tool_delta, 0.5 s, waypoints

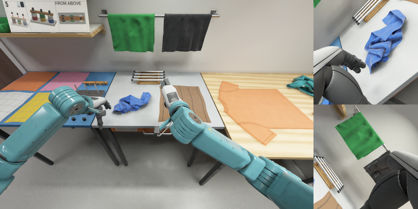R 46 349 392, 4 74 68, -25 -65 72, 96, tips 15 -12 123, 21 106 124, 4 106 125. L -240 435 358, 0 100 0, 0 0 -100, 96, tips 15 12 123, 21 -106 124, 4 -106 125. Base. Head 0 45. Camera 1288, 0 71 71, 100 0 0

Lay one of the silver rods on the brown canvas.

R531440515545510528500t500500500i500500500m500500500 L500500500 B500500500 E500500
